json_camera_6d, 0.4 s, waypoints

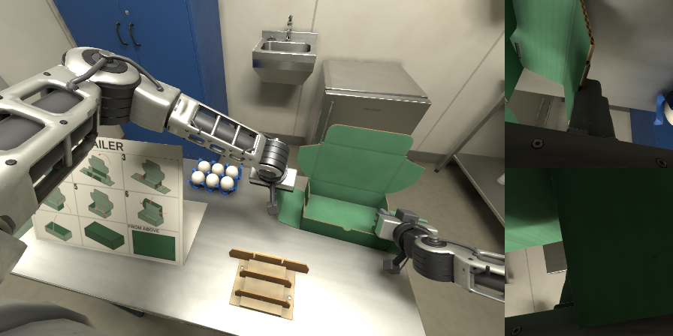R 373 129 569, 21 -17 96, -97 -18 18, 2. L 62 57 591, 12 36 92, -96 -19 20, 0. Base. Head 16 45. Camera 531, 0 -71 -70
{"right": {"position": [0.373, 0.129, 0.569], "rotation": [-0.142, 0.969, 0.201, -0.968, -0.179, 0.175], "gripper": 0.002}, "left": {"position": [0.062, 0.057, 0.591], "rotation": [-0.248, 0.911, -0.329, -0.962, -0.191, 0.196], "gripper": 0.000}, "base": [0.000, 0.000, 0.000], "head": [0.275, 0.783]}

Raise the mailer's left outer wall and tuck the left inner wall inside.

{"right": {"position": [0.372, 0.136, 0.576], "rotation": [-0.139, 0.971, 0.193, -0.970, -0.173, 0.172], "gripper": 0.000}, "left": {"position": [0.113, 0.052, 0.566], "rotation": [-0.249, 0.909, -0.333, -0.962, -0.190, 0.198], "gripper": 0.000}, "base": [0.000, 0.000, 0.001], "head": [0.275, 0.783]}
